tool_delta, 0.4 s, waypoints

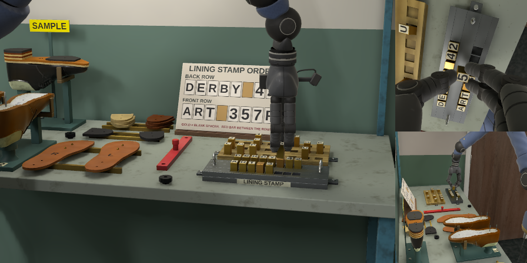R 186 399 1437, 1 100 5, -5 5 -100, 11, tips 0 -17 176, 15 15 177, -15 18 179. Base. Camera 1294, 0 25 97, 100 1 0

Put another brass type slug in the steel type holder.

R496522515500500499489t500505498i500499499m500492497 B500500500
